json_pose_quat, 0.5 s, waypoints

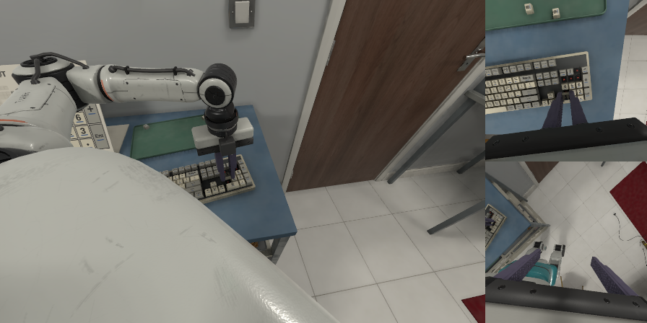R 314 -200 1265, 0 0 -100, 0 -100 0, 128. L 346 300 910, 0 0 -100, 86 -51 0, 17. Base. Head 41 49. Camera 129 51 1337, 50 44 -75, 66 -75 0
{"right": {"position": [0.314, -0.200, 1.265], "rotation": [0.000, -1.000, 0.000, 0.000], "gripper": 0.128}, "left": {"position": [0.346, 0.300, 0.910], "rotation": [0.001, 0.869, 0.494, -0.002], "gripper": 0.017}, "base": [0.000, 0.000, 0.000], "head": [0.720, 0.850]}

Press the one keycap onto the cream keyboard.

{"left": {"position": [0.346, 0.300, 0.895], "gripper": 0.027}}
